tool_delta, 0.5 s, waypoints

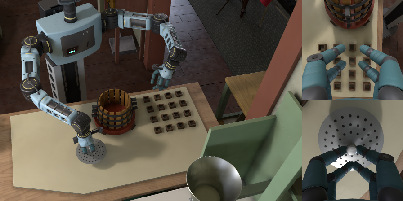R -199 1481 947, 6 100 3, 44 -1 -90, 13, tips 18 -16 129, 19 13 130, -19 5 130, -19 -4 130. L 128 1380 1294, -40 91 -13, -28 2 96, 26, tips 18 21 131, 19 -21 131, -19 -21 131, -19 21 131. Base. Camera 2455, 5 76 65, 100 -7 0

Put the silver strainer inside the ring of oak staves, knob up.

R565446392500500500487t500528485i500460469m500463467r500537467 L500500500500500500501t500500500i500500500m500501500r500500500 B500500500
